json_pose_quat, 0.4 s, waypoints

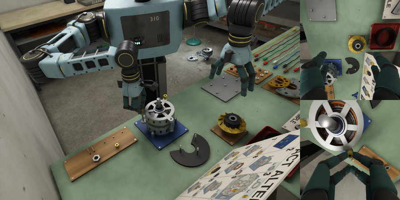R 376 -82 121, 0 0 -100, 91 -42 0, 6, tips 19 -11 130, 19 11 131, -19 5 128, -19 -4 128. L 422 240 220, 0 0 -100, 87 49 0, 108, tips 19 62 132, 19 -62 131, -19 -62 131, -19 63 131. Base. Camera 917 -51 611, -76 3 -65, 11 99 -9
{"right": {"position": [0.376, -0.082, 0.121], "rotation": [0.001, 0.843, 0.538, -0.001], "gripper": 0.006, "thumb": [0.019, -0.011, 0.130], "index": [0.019, 0.011, 0.131], "middle": [-0.019, 0.005, 0.128], "ring": [-0.019, -0.004, 0.128]}, "left": {"position": [0.422, 0.240, 0.220], "rotation": [0.002, -0.506, -0.863, -0.001], "gripper": 0.108, "thumb": [0.019, 0.062, 0.132], "index": [0.019, -0.062, 0.131], "middle": [-0.019, -0.062, 0.131], "ring": [-0.019, 0.063, 0.131]}, "base": [0.000, 0.000, 0.000]}

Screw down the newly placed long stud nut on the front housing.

{"right": {"position": [0.366, -0.065, 0.121], "rotation": [0.001, 1.000, -0.005, -0.002], "gripper": 0.000, "thumb": [0.019, 0.019, 0.111], "index": [0.019, -0.031, 0.096], "middle": [-0.019, -0.029, 0.099], "ring": [-0.019, 0.030, 0.099]}, "left": {"position": [0.423, 0.241, 0.220], "gripper": 0.109, "thumb": [0.019, 0.062, 0.131], "index": [0.019, -0.063, 0.131], "middle": [-0.019, -0.063, 0.132], "ring": [-0.019, 0.063, 0.132]}}
